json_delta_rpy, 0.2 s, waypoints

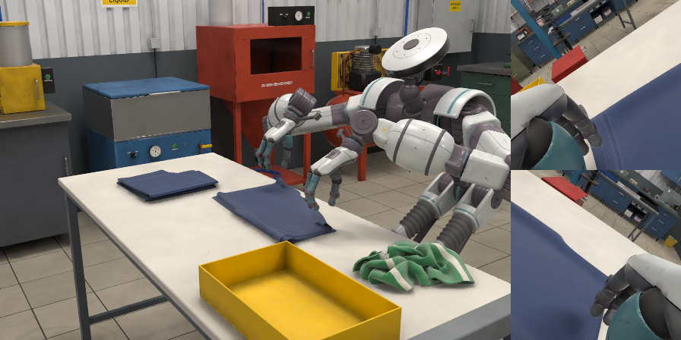R 657 -182 92, 8 1 -100, 100 1 8, 50, tips 22 23 153, 30 94 155, 6 93 154. L 765 224 92, 8 -1 -100, -100 0 -8, 50, tips 22 -23 153, 30 -93 155, 6 -93 155. Base. Camera 1753 1447 658, -50 -81 -29, -85 53 -1

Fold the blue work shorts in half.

{"right": {"position": {"x": 7.9, "y": 0.2, "z": -1.0}, "rotation": {"roll": 0.0, "pitch": 0.5, "yaw": 0.0}, "thumb": {"thumb_x": 0.0, "thumb_y": 0.1, "thumb_z": 0.0}, "index": {"index_x": 0.0, "index_y": -0.1, "index_z": 0.0}, "middle": {"middle_x": 0.5, "middle_y": 0.8, "middle_z": 0.1}}, "left": {"position": {"x": 8.9, "y": 0.1, "z": -1.0}, "rotation": {"roll": 0.0, "pitch": 0.5, "yaw": 0.0}, "thumb": {"thumb_x": -0.2, "thumb_y": 0.6, "thumb_z": -0.6}, "index": {"index_x": 0.0, "index_y": 0.1, "index_z": 0.0}, "middle": {"middle_x": 0.0, "middle_y": -0.7, "middle_z": 0.1}}, "base": {"forward": 0.2, "left": 0.0, "turn_left": 0.0}}
